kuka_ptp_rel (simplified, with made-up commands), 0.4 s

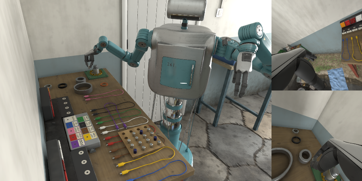R joints -33 17 88 125 28 -94 45, 38 -668 999, 16 -6 -98, -20 -98 2, 4, tips 15 33 124, 16 58 125, 6 45 63. L joints 83 50 -42 113 65 -107 46, 489 265 1215, 0 0 -100, -100 0 0, 96, tips 15 12 123, 21 -106 124, 4 -106 125. Torso joints 355. Base. Camera 1286 83 1578, -84 -25 -49, -30 95 3

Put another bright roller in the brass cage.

R: PTP_REL {A1 -3.11, A2 -1.47, A3 10.26, A4 -10.22, A5 1.58, A6 3.83, A7 -3.79}
R: GRIP(0.0)
